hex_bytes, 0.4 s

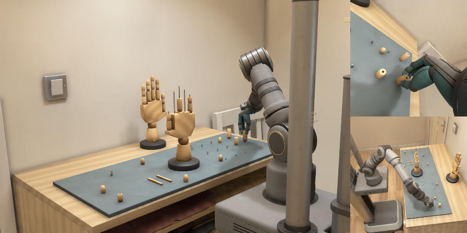R 272 414 1592, 0 100 0, -34 0 94, 11, tips 13 26 104, 21 48 105, 5 50 105. Base. Camera 474, -1 21 98, 100 3 0

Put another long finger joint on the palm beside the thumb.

98674544B7F98016EBFFF800800800800800800800800800800800800
